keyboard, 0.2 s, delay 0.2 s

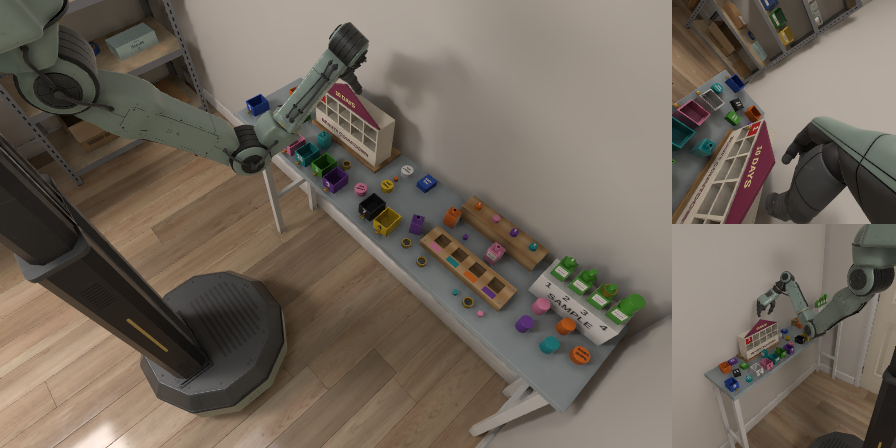R 28 732 960, 36 90 22, -45 -4 89, 31, tips 20 21 149, 20 91 150, 8 52 89, -13 48 79. Base. Camera 1008, -2 83 55, 100 2 0

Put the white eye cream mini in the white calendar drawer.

> d37 f16 s23 e4 j2
